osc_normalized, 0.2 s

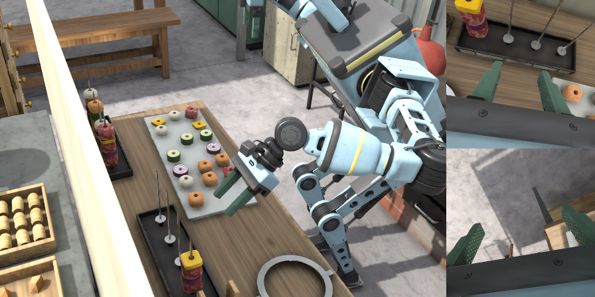R 363 -231 236, 0 0 -100, 0 100 0, 110. L 602 512 141, 70 15 -70, 21 -98 0, 52. Base. Camera 770 1260 848, -17 -79 -59, -98 20 2

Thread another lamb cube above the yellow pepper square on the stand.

[0.000, 0.000, 0.000, 0.000, 0.000, 0.000, -1.00, -0.081, -0.276, -0.066, -0.001, 0.002, -0.014, 0.06, 0.000, 0.000, 0.000]
